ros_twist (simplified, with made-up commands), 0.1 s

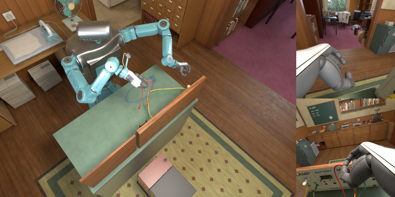R 616 -3 442, 26 74 -62, 95 -33 0, 0, tips 18 38 106, 20 50 108, 6 45 65. L 625 441 160, 70 6 -71, 7 -100 -1, 14, tips 17 -26 107, 17 -68 108, 6 -43 75. Base. Camera 1050 -445 1294, -35 37 -86, 68 74 4

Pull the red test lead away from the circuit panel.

right_twist: {linear: {x: -0.001, y: -0.002, z: 0.034}, angular: {x: 0.01, y: 0.00, z: 0.03}}
right_gripper: {position: 0.001}
right_thumb: {thumb_x: 0.000, thumb_y: 0.000, thumb_z: 0.000}
right_index: {index_x: 0.000, index_y: 0.000, index_z: 0.000}
right_middle: {middle_x: 0.000, middle_y: 0.000, middle_z: 0.000}
left_twist: {linear: {x: 0.000, y: 0.000, z: 0.000}, angular: {x: 0.00, y: 0.00, z: 0.00}}
left_gripper: {position: 0.015}
left_thumb: {thumb_x: 0.000, thumb_y: 0.000, thumb_z: 0.000}
left_index: {index_x: 0.000, index_y: 0.000, index_z: 0.000}
left_middle: {middle_x: 0.000, middle_y: 0.000, middle_z: 0.000}
cmd_vel: {linear: {x: 0.000, y: 0.000}, angular: {z: 0.00}}
